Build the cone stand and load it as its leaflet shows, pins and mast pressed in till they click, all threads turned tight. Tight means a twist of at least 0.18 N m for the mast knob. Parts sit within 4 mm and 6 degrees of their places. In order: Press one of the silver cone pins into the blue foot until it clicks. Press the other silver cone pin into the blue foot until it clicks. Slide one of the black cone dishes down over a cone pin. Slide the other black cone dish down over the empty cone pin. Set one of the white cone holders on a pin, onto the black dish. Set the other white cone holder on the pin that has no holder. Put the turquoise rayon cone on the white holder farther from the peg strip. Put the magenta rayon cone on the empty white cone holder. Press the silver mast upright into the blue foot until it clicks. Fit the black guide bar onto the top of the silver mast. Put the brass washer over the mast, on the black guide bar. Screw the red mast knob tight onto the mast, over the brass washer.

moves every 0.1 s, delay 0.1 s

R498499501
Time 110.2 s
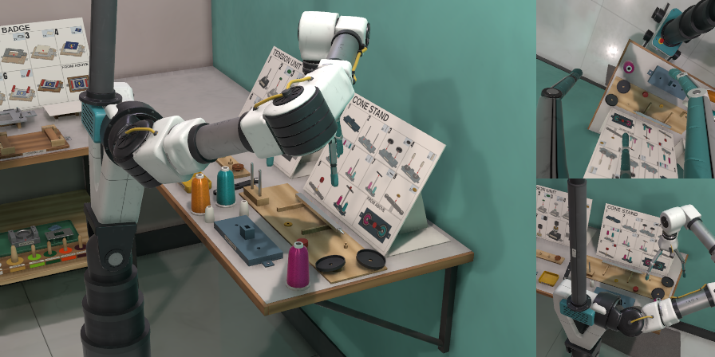C524 R519687680500600500461500592175t500404700i583548700m417548700e508628593

R499495503t500506500i495497500m505497500
R500489506t500512500i490494500m510494500
R504488518t500512500i490494500m510494500
R508493533t500511500i491495500m509495500
R512503550t500511500i490495500m510495500
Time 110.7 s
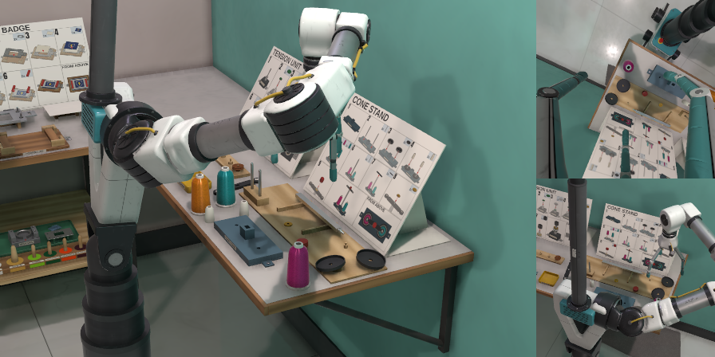C524 R520685681500600500461500592160t500414700i575543700m425543700e508627595

R516513562t500511500i491495500m509495500
R518521569t500511500i491495500m509495500
R518526572t500511500i491494500m509494500e523498564
R518529572t500511500i491494500m509494500e520501565
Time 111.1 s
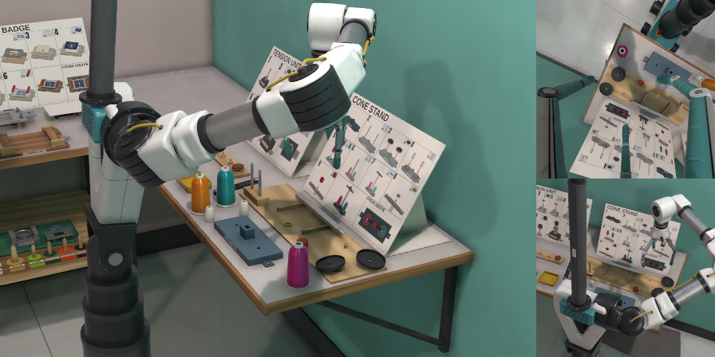C524 R525688699499600499461500592129t500430700i562536700m438536700e515623612

R518531572t500511500i490494500m510494500
R518533571t500511500i490495500m510495500
R519535570t500511500i490495500m510495500
R517537565t500512500i490494500m510494500
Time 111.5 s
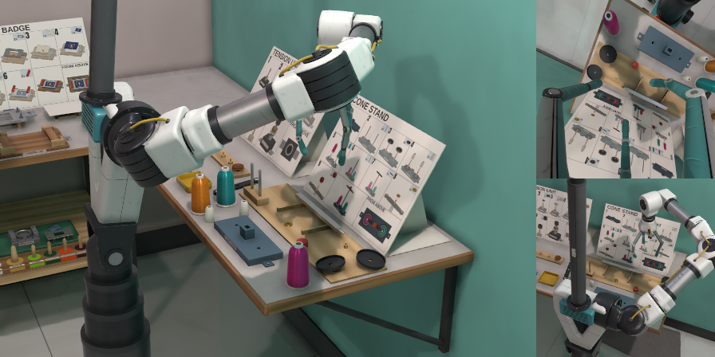C524 R531698722499600499461501592099t500445700i549528700m451528700e521624635

R515539558t500512500i490494500m510494500
R511537545t500512500i490494500m510494500
R507532529t500512500i489494500m511494500
R503522515t500513500i489494500m511494500
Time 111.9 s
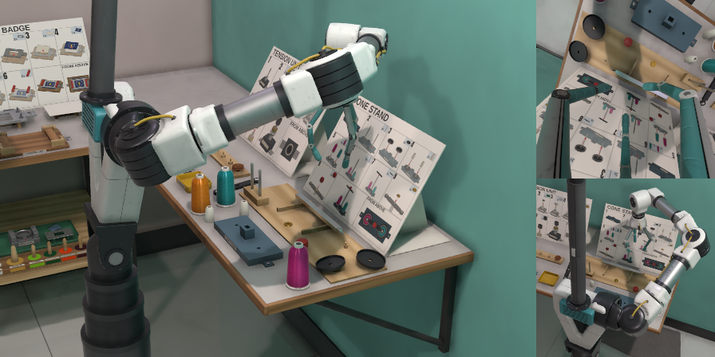C524 R536708740499600499461501592072t500459700i538522700m462522700e524631654

R500512506t500513500i489494500m511494500
Rt500513500i489494500m511493500
Rt500506500i489493500m511493500
Rt500506500i495497500m505497500
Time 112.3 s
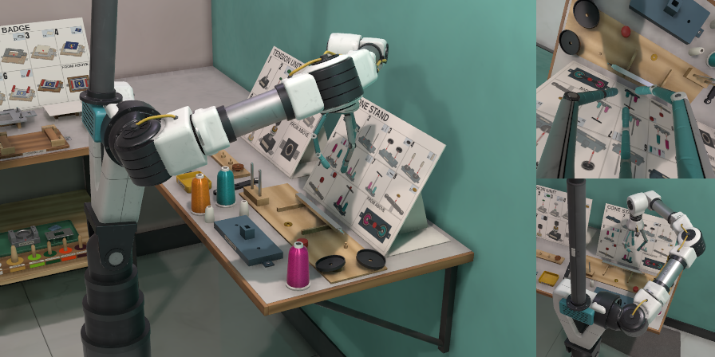C524 R537716746500600500461500592035t500479700i522513700m478513700e525634658

Ri495497500m505497500
Rt500506498i494497498m506497498
Rt500512496i486492495m515492495
Rt500499500i499500500m501500500
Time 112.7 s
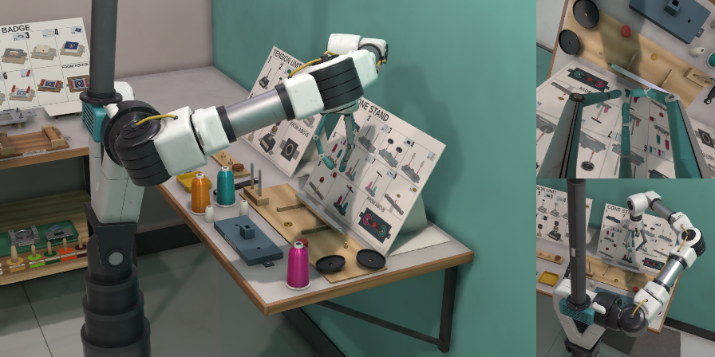C524 R537716746500600500461500592018t500485699i514508699m486508699e525634658

Ri504502502m496502502
hold
hold
hold
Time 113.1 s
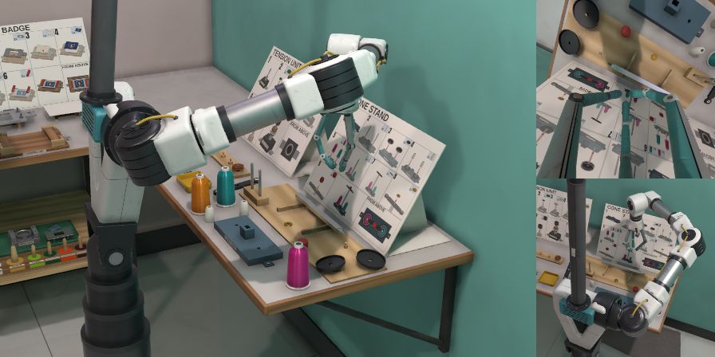C524 R537716746500600500461500592017t500485699i513507699m487507700e525634658

hold
R498498501
hold
hold
R498498501
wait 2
B499501500
B495507500
B488516500
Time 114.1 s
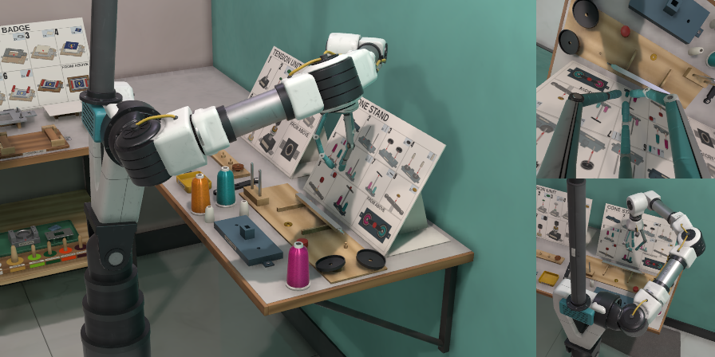C524 R537716746500600500461500592017t500485699i513507699m487507700e525633658

B481528500
B474538500
B469545499
B465549499
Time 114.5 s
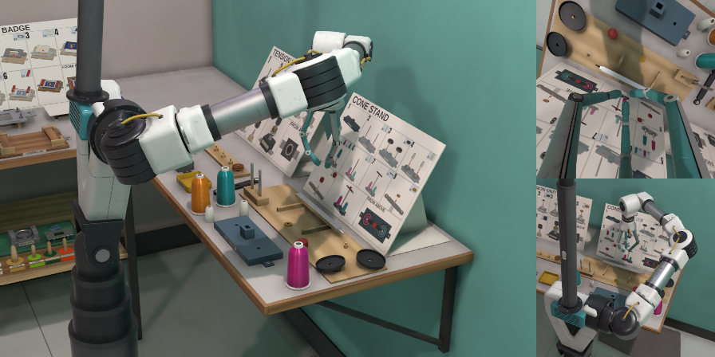C524 R526716752499600500461499592017t500485699i513507699m487507700e513633666

B464550500
B464549500
B466545500
B471540499
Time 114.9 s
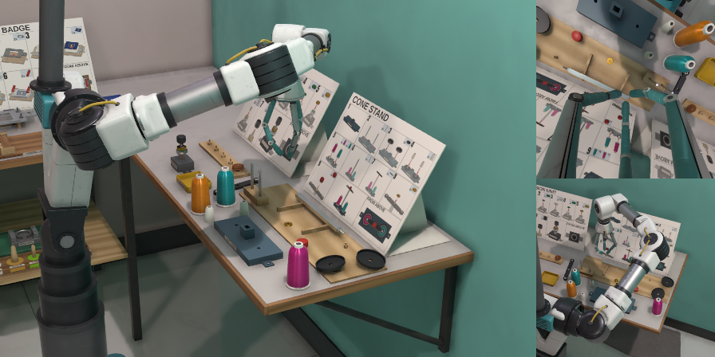C524 R503716767500600500461500592017t500485699i513507699m487507700e491633680

B477532500
B484523500
B491512500
hold
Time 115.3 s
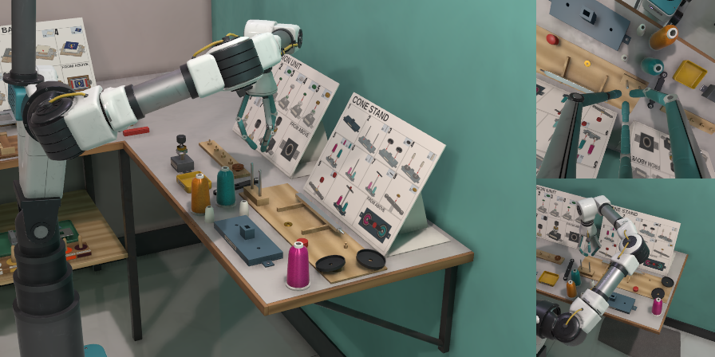C524 R489716776500600500461500592017t500485699i513507699m487507700e476634687

hold
hold
hold
hold
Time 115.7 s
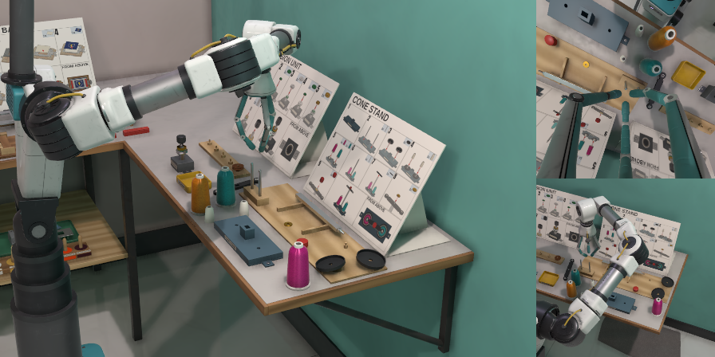C524 R488716776500600500461500592017t500485699i513507699m487507700e475634687

hold
hold
hold
hold
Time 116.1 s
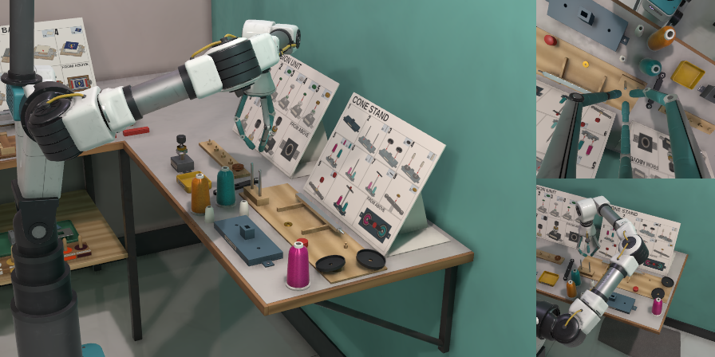C524 R487716776500600500461500592017t500485699i513507699m487507700e475633688

R499500500
R499504501
R499511501
R499520502500499500500
R499527502
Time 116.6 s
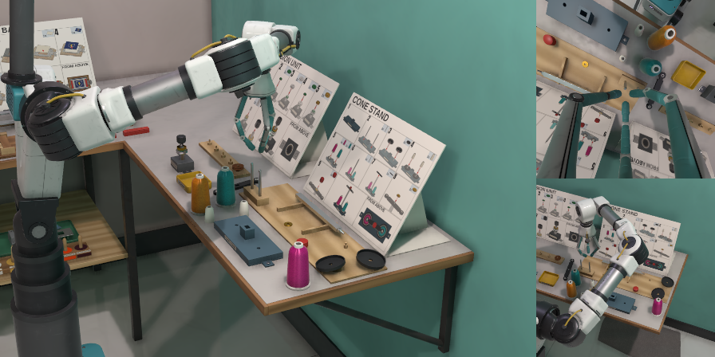C524 R487717776500600500461500592017t500485699i513507699m487507700e475634688

R499527502
R499522502500499499500
R498514502
hold
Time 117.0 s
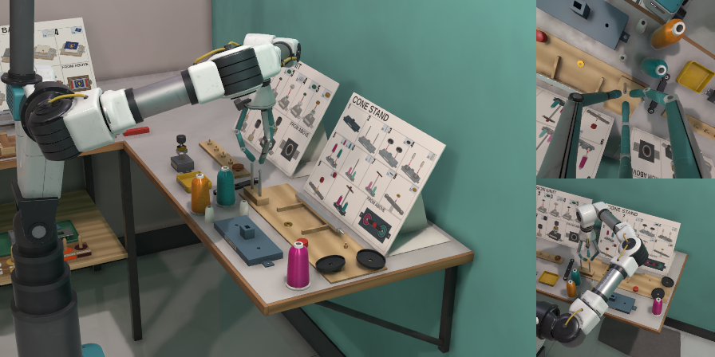C524 R487725777500600500461500592017t500485699i513507699m487507700e476638689

hold
R499499500500500500500
R499499500
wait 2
R500508501
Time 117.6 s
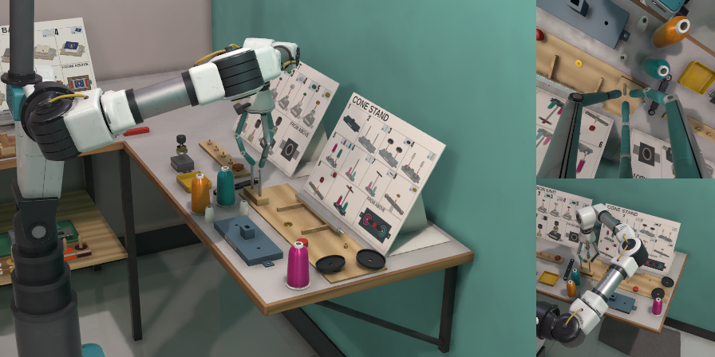C524 R487727777500600500460500592017t500485699i513507699m487507700e476639690

R501519501
R501535501
R501545500
R500544500
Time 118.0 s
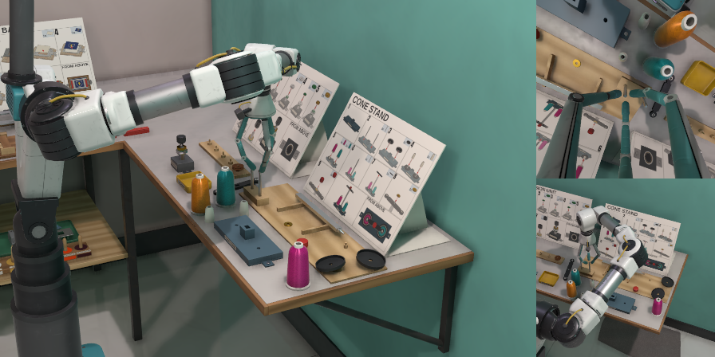C524 R488731777500600500460500592017t500485699i513507699m487507700e477642690

R499536500
R498522500
R498511500500500500500
hold
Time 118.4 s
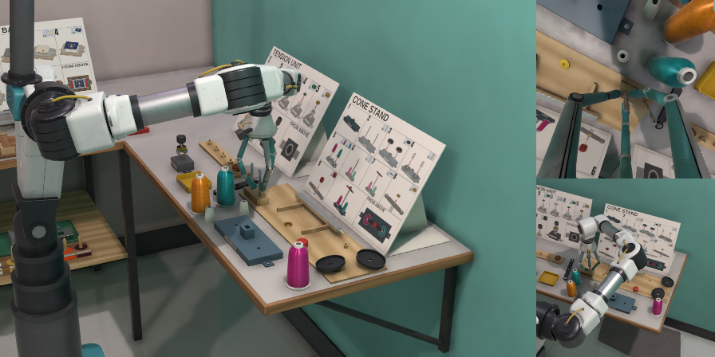C524 R488745777500600500460500592017t500485699i513507699m487507700e478648692

hold
hold
hold
Rt500504500i496498500m504498500
hold
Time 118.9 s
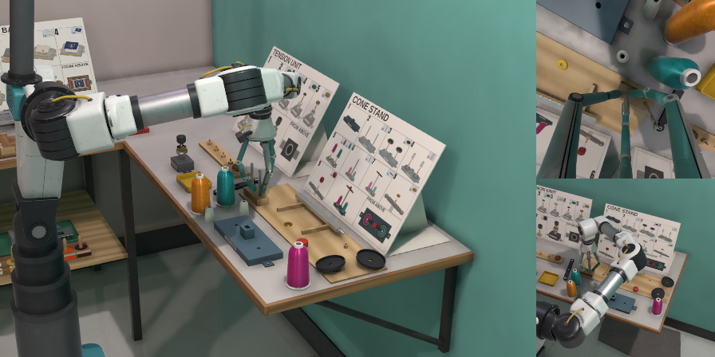C524 R488746777500600500460500592017t500485699i513507700m487507700e478649692

Rt500504500i496497500m505497500
Rt500504500i496497500m504497500
Rt500504500i496497500m504497500
Rt500501500i499500500m501500500
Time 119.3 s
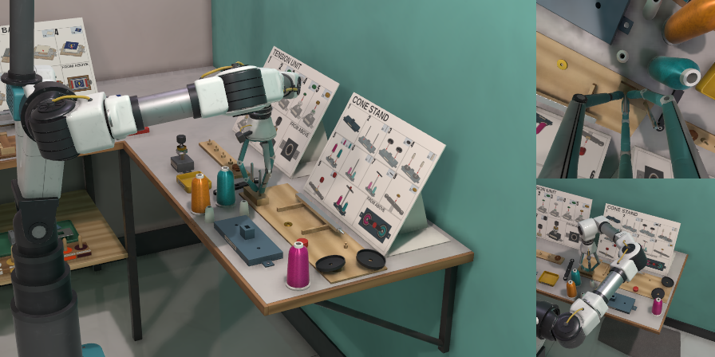C524 R488746777500600500460500592006t500490699i509505700m492504700e478649692

Rt500504498i494497497m506497497
Rt500506498i491495496m509495496
hold
Rt500505498i492496497
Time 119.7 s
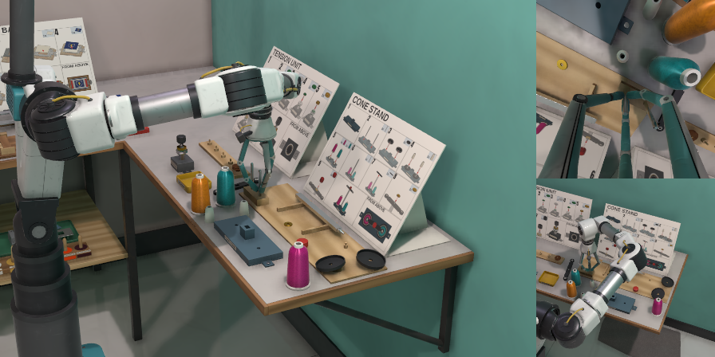C524 R488746777500600500460500592004t500491699i507504699m493504699e478649692

hold
Rm507496497
hold
hold
R499491501
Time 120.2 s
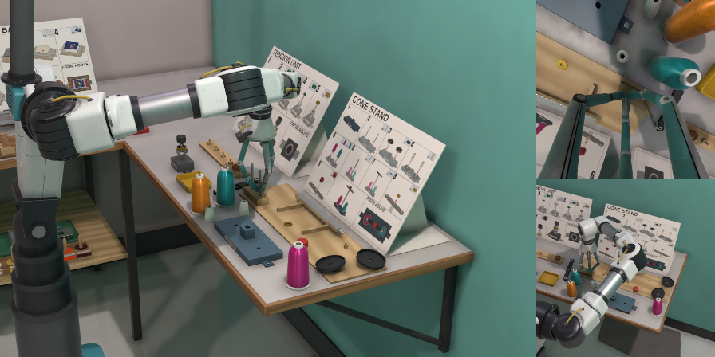C524 R488746777500600500460500592004t500491699i507504699m493504699e478649692

R499483500
R499472497
R499466491
R499466476
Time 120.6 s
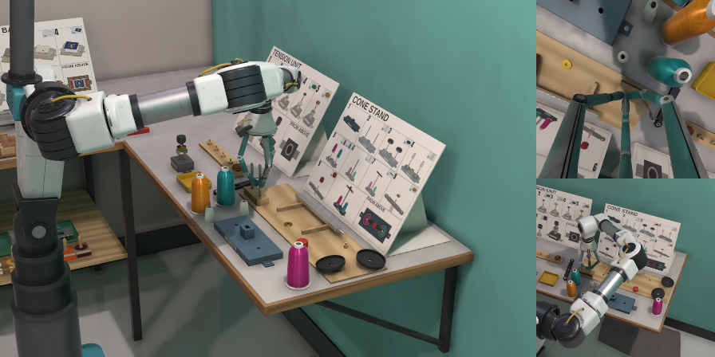C524 R488741776500600500460500592004t500491699i507504699m494504699e478647691

R498471460i493495497
R498478443e499484443
R498486432
R498492426
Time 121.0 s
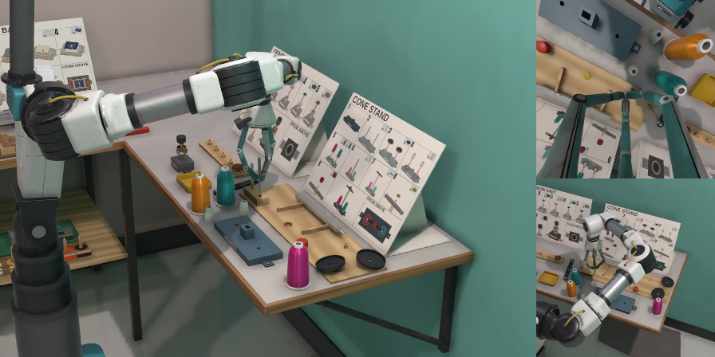C524 R488732763500600500460500592004t500491699i507504699m494504699e478641679

R498496424
R498498423
R497499424
R497503424e478508428
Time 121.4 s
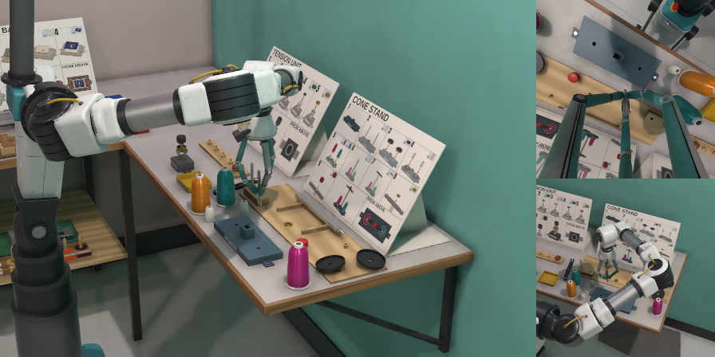C524 R488731739500600501460500592004t500491699i508504699m494504699e475640655

R497507426e475510432
R498513435
R498519447
R498523466
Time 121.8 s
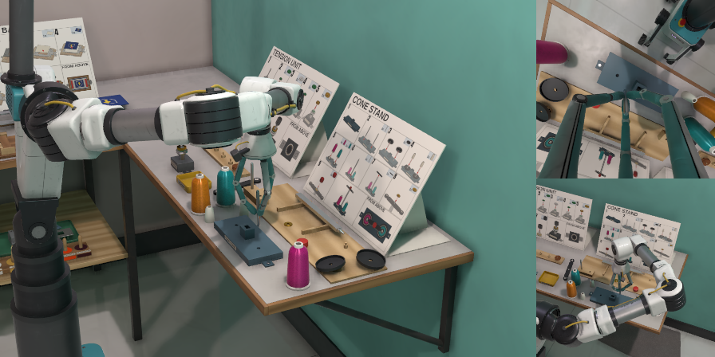C524 R488734715500600501460499592004t500491699i508504699m494504699e468642633

R498523482
R498515493
hold
R499502500
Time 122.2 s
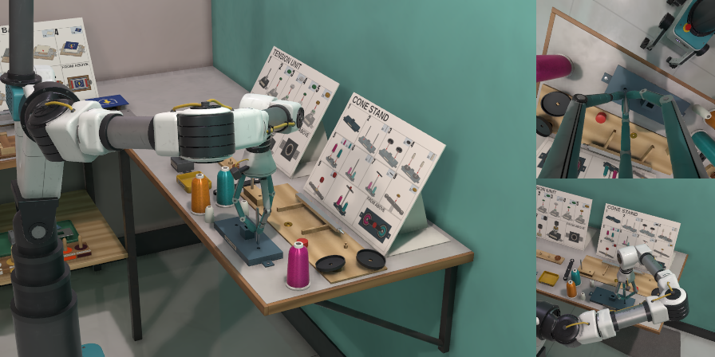C524 R488741709500600500460500592004t500491699i508504699m494504699e465647626

hold
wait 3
R499499501
R499501501
R499503502
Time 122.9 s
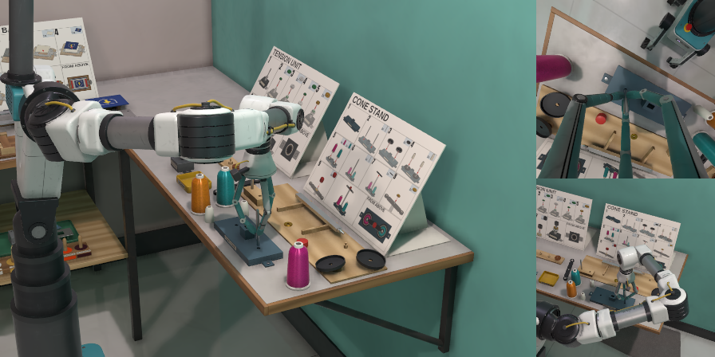C524 R488741709500600500460500592004t500491699i508504699m494504699e465647626

R499505501
R499505501
R500505502
R500504502
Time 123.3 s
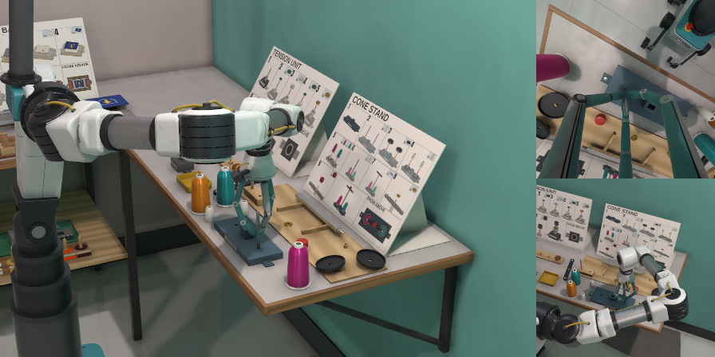C524 R488743709500600500460500592004t500491699i508504699m494504699e466648626

hold
hold
Ri492496497m507495497
hold
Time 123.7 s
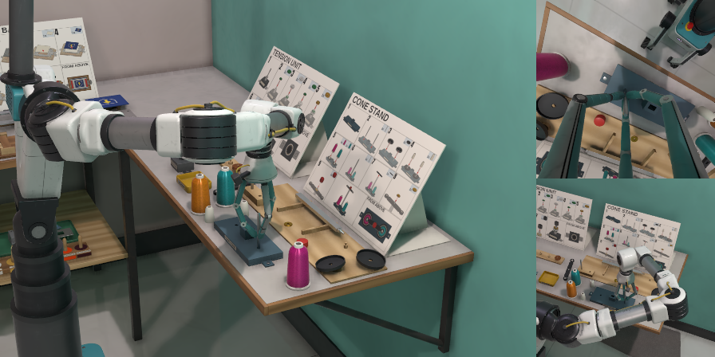C524 R489744709500600500460500592004t500491699i507504699m494504699e466648627

hold
R498500501t500508497i487493494m511492495
R498502501t500510497i485492494m513491494
R499504501i486491494m514491494
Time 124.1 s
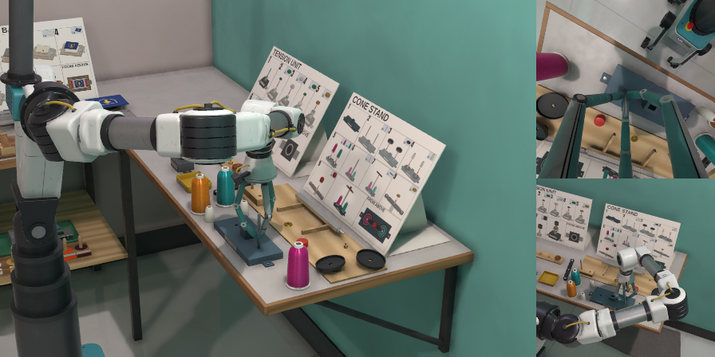C524 R489744709500600500460500592003t500491699i507504699m493503699e466648627

R499505500
R499505500m514492494
R499504500
hold
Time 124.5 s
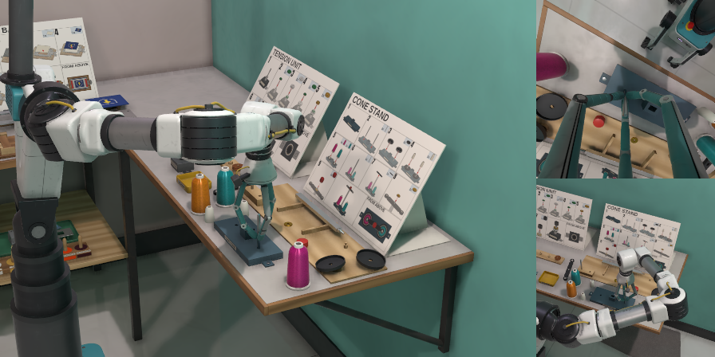C524 R488746709500600500460500592003t500491699i507503699m494503699e466649627

hold
Rt500516494i479488490m521488490
Rt500520492i475485487m525486487
R499502500i474485486m526486486
R499503500i474484486
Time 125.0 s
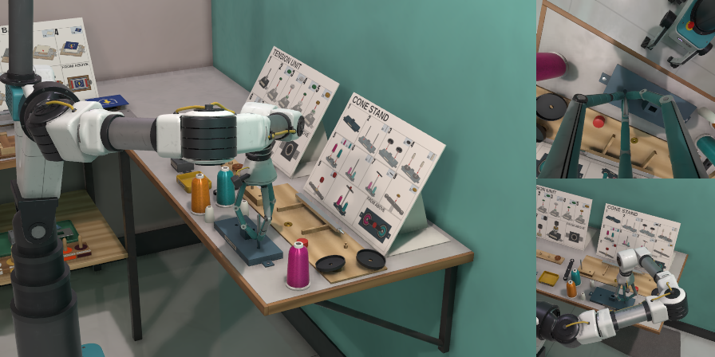C524 R488746709500600500460500592002t500492698i506504699m494502699e467649627

R499504500
R499505500
R499506500
R499508500
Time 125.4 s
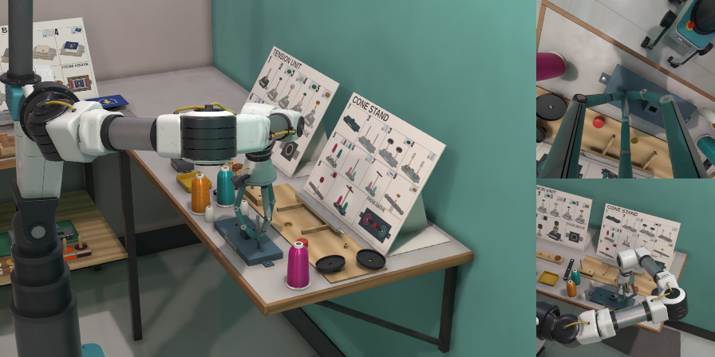C524 R488746709500600500460500592001t500492698i507504699m495502698e467649627

R499509500
R499510499t500519492m524487488
R499498500500500500500
hold
